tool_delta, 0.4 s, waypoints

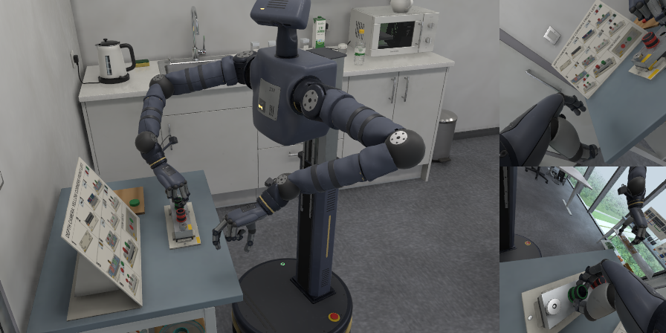R -258 820 1285, 0 100 1, 80 1 -60, 21, tips 14 29 124, 24 65 125, 6 64 125, -10 42 56, -22 42 51. L -62 775 983, -25 94 -25, 95 29 13, 66, tips 15 -6 125, 24 -87 125, 7 -87 125, -10 -40 66, -21 -39 59. Base. Camera 897, -1 48 88, 100 2 0

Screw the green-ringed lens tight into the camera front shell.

R502502499499500549485t504520494i498491497m500493497r500500500l500500500 L499500500500500500501t500500500i500501500m500500500r500500500l500500500
